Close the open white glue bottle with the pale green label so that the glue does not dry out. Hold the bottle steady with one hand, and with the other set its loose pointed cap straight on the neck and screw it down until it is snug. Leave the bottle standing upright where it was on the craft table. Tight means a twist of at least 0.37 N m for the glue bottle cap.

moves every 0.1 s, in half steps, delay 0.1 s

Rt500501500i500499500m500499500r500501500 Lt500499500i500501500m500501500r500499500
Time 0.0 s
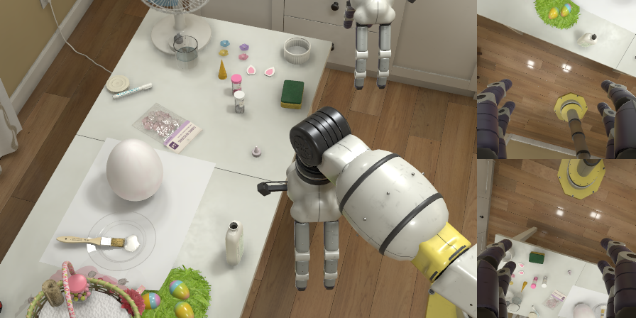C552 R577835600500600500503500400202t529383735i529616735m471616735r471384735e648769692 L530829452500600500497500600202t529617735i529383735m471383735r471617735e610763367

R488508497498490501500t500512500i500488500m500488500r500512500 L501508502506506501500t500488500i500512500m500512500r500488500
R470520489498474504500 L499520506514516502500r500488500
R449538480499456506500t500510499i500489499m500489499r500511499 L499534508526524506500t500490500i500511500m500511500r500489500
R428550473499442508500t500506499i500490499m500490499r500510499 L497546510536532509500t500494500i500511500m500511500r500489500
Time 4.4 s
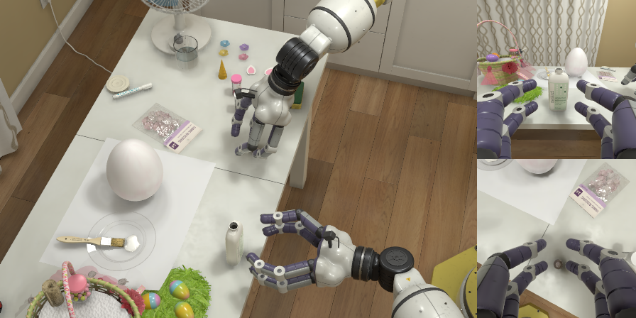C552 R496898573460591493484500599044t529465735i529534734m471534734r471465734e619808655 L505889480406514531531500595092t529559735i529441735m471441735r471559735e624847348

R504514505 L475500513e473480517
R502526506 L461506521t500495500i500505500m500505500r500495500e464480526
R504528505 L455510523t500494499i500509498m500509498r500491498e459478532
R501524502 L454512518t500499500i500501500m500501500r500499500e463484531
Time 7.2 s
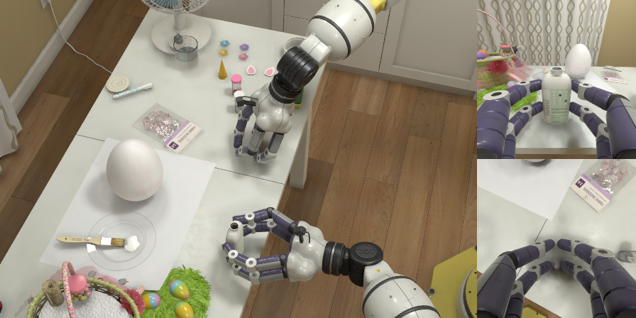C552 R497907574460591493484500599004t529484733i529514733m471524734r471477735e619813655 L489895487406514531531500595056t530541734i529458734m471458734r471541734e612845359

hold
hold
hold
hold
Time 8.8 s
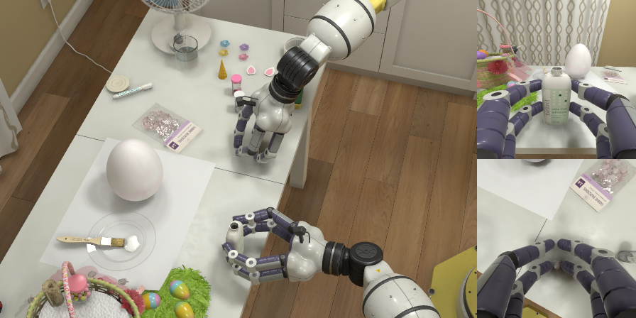C552 R497907574460591493484500599004t529484733i529514733m471524734r471477735e619813656 L489895487406514531531500595056t530541734i529458734m471458734r471541734e612845359

hold
hold
hold
hold
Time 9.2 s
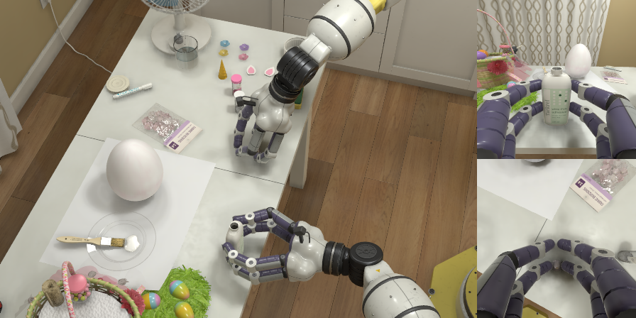C552 R497907574460591493484500599004t529484733i529514733m471524734r471477735e619813656 L489895487406514531531500595056t530541734i529458734m471458734r471541734e612845359

hold
hold
hold
hold
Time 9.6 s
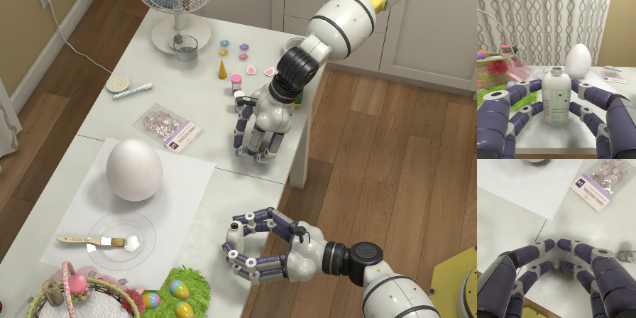C552 R497907574460591493484500599004t529484733i529514733m471524734r471477735e619813656 L489895487406514531531500595056t530540734i529458734m471458734r471541734e612845359

hold
hold
hold
hold
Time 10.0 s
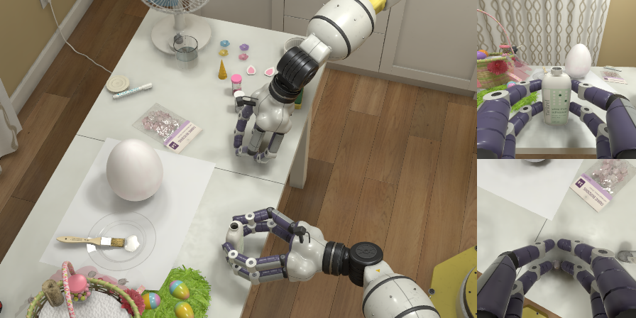C552 R497907574460591493484500599004t529484733i529514733m471524734r471477735e619813656 L489895487406514531531500595056t530540734i529458734m471458734r471541734e612845359

hold
hold
hold
hold
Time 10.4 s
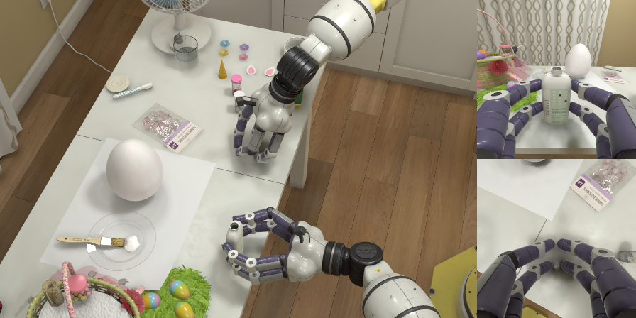C552 R497907574460591493484500599004t529484733i529514733m471524734r471477735e619813656 L489895487406514531531500595056t530540734i529458734m471458734r471541734e612845359

hold
hold
hold
hold
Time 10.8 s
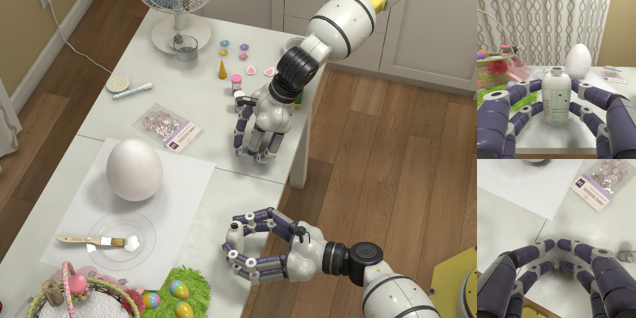C552 R497907574460591493484500599004t529484733i529514733m471524734r471477735e619813656 L489895487406514531531500595056t530540734i529458734m471458734r471541734e612845359

hold
hold
hold
hold
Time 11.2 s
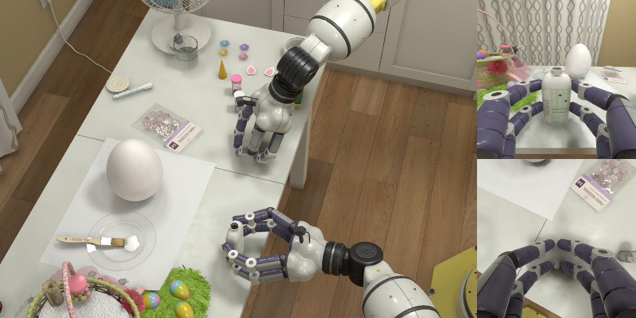C552 R497907574460591493484500599004t529484733i529514733m471524734r471477735e619813656 L489895487406514531531500595056t530540734i529458734m471458734r471541734e612845359

R502488499 L504488505500502500500
R503466498500496500500 L511474512
R509430491503482498500 L531468532500504500500e483464507
R517406486505466494500 L550474553500506500500e476466518
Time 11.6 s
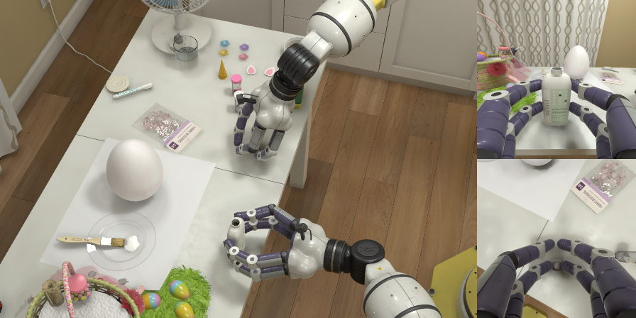C552 R498899573461592492479499598004t529484733i529514733m471524734r471478735e619809657 L492891491407514533533500594056t530540734i529458734m471458734r471541734e611841359

R525402472506454491500 L557484562500504500500e476486525
R534410461505448489500 L560496563500502500500e469486535
R540418454503446490500 L558500564500502500500e468490538
R546422447501442492500 L560500566500504500500e467490543
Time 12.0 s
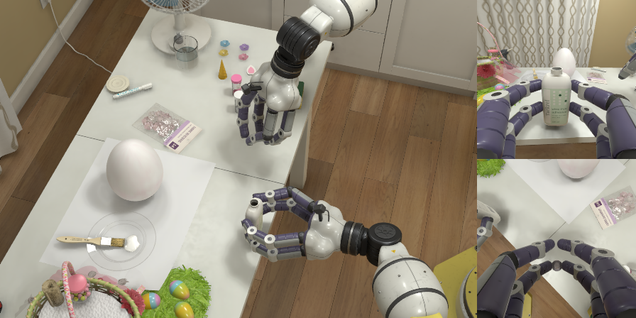C552 R505879565471594482443498582004t529485733i529514733m471524734r471478735e620800657 L505889505407514535536500593056t530540734i529458734m471458734r471541734e605838366

R548434440500442493500 L557502562e465486547
R549440435498442494500 L553502560500502500500e467494551
R549450435498442497500 L550504555e466486552
R548458430496442498500 L548504549e467486551
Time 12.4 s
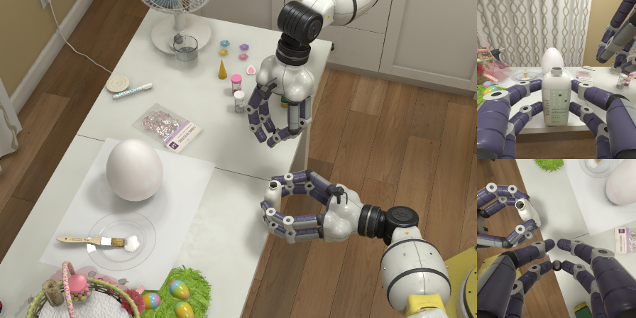C552 R517865552484595472413500550004t529485733i529514733m471524734r471478735e618797653 L517890517408514537537500593056t530540734i529458734m471458734r471541734e598836377

R542470435493446497500 L539500544500502500500e478496541
R535482443492450499500 L534502537e484506536
R525488450491456501500 L528500532e481492536
R517494456491462501500 L525500528e476476539
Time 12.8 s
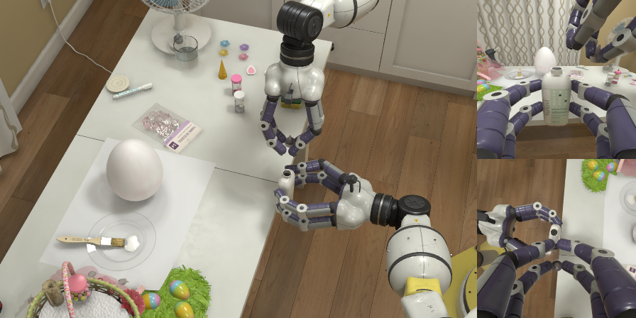C552 R525860538496593463401501513004t529485733i529514733m471524734r471478735e616799646 L525890526408513538538500593056t530540734i529458734m471458734r471541734e593835385

R514500461493470500500 L519500523e482482533
R510506466496480501500 L517502520
R505504479497490502500 L511500512
L506500505
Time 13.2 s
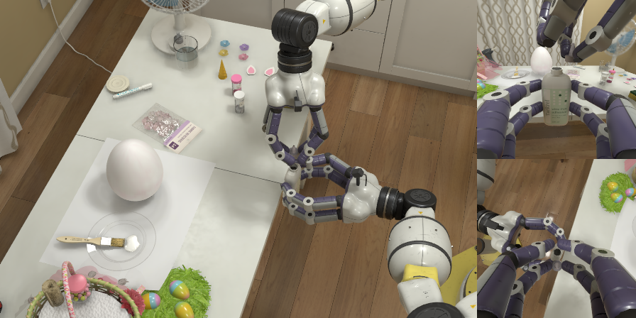C552 R527860531502592460400500496004t529485733i529514733m471524734r471478735e615801641 L529890530408514537538500593056t530540734i529458734m471458734r471541734e590834391

R498500501
L500500500500502500500
hold
hold
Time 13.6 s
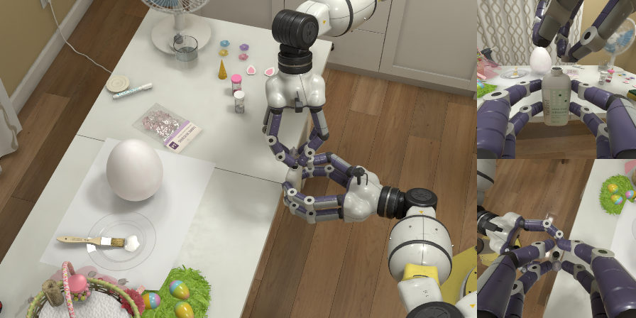C552 R527860531501591459400500496004t529485733i529514733m471524734r471478735e615801641 L529890530409514538538500592056t530540734i529458734m471458734r471541734e590834390

hold
hold
hold
hold
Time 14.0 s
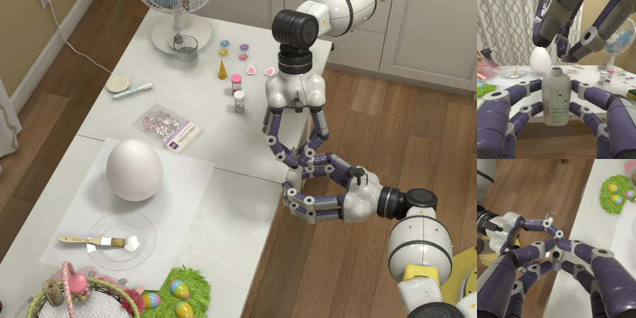C552 R527860531501591459400500496004t529485733i529514733m471524734r471478735e615801641 L529890530409514538539500592056t530540734i529458734m471458734r471541734e590833390

hold
hold
hold
hold
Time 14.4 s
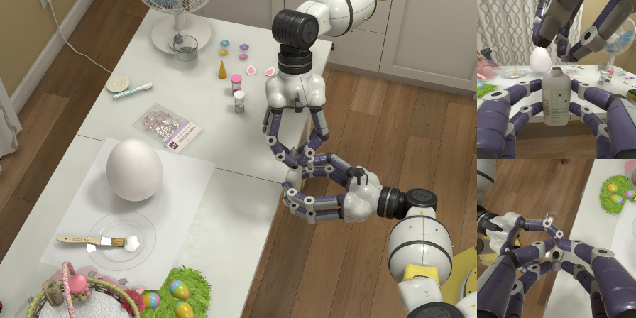C552 R527860531501591459400500496004t529485733i529514733m471524734r471478735e615801641 L529890530409514538539500592056t530540734i529458734m471458734r471541734e590833390

hold
hold
hold
hold
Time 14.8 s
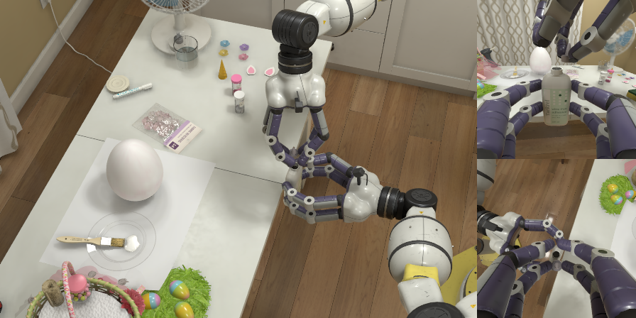C552 R527860531501591459400500496004t529485733i529514733m471524734r471478735e615801641 L529890530409514538539500592056t530540734i529458734m471458734r471541734e590833390

hold
hold
hold
hold
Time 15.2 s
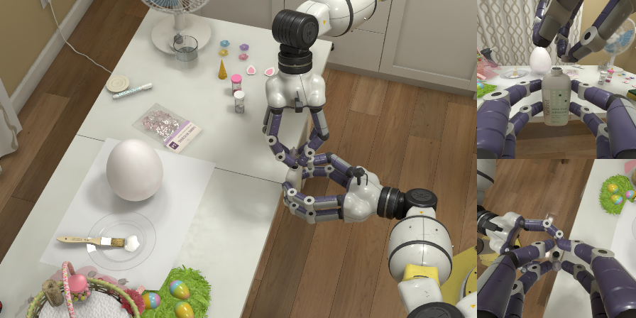C552 R527860531501591459400500496004t529485733i529514733m471524734r471478735e615801641 L529890530409514538539500592056t530540734i529458734m471458734r471541734e590833390

hold
hold
hold
hold
